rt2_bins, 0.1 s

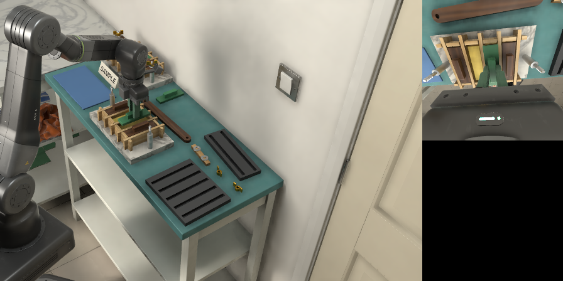R 549 -19 99, 0 0 -100, -29 -96 0, 15. Base. Camera -471 -981 1234, 63 40 -66, 59 -80 7

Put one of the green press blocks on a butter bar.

0 128 128 127 128 128 128 237 128 128 128
